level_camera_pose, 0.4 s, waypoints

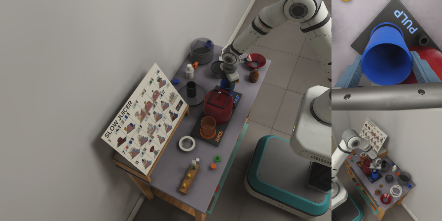R 204 1054 805, 1 100 0, 36 0 -93, 72. Camera 1177, -10 84 53, 99 12 0
R551763451501600500536500407072

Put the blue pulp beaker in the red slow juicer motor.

R551766451501600500536500407068
